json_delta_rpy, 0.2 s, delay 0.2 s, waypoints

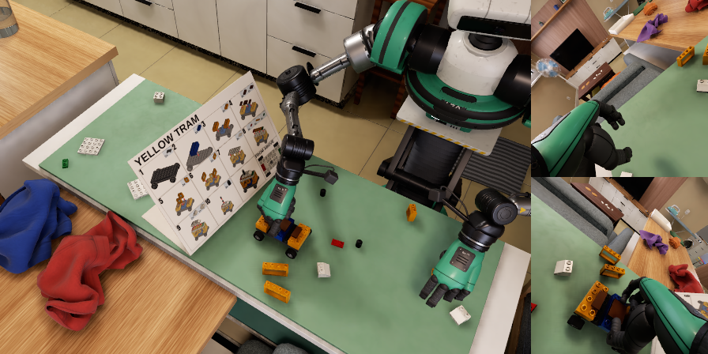R 578 -241 65, -8 2 -100, 100 1 -8, 16, tips 19 26 107, 18 68 108, 6 45 63, -10 43 56, -22 42 51. L 578 138 145, 0 -1 -100, -100 6 0, 39, tips 15 -20 125, 24 -74 126, 6 -74 126, -10 -40 66, -21 -39 59. Base. Camera 1104 48 1017, -52 -34 -78, -54 84 0

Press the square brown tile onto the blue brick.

{"right": {"position": {"x": 0.2, "y": 0.1, "z": -0.5}, "rotation": {"roll": 0.0, "pitch": 0.1, "yaw": -0.1}, "grip": 0.21, "thumb": {"thumb_x": -0.2, "thumb_y": -3.1, "thumb_z": 0.0}, "index": {"index_x": -0.5, "index_y": 2.2, "index_z": 0.1}, "middle": {"middle_x": 0.0, "middle_y": -0.8, "middle_z": 0.5}, "ring": {"ring_x": -0.1, "ring_y": 0.2, "ring_z": -0.1}, "little": {"little_x": 0.3, "little_y": 0.0, "little_z": 0.0}}, "left": {"position": {"x": 0.2, "y": -0.4, "z": -0.2}, "thumb": {"thumb_x": 0.0, "thumb_y": -0.7, "thumb_z": -0.8}, "index": {"index_x": 0.2, "index_y": -0.4, "index_z": -0.4}, "middle": {"middle_x": 0.0, "middle_y": 0.0, "middle_z": -0.7}, "ring": {"ring_x": -0.1, "ring_y": -0.5, "ring_z": -0.9}, "little": {"little_x": 0.2, "little_y": 0.0, "little_z": 0.1}}, "base": {"forward": -0.1, "left": -0.3, "turn_left": 0.0}}
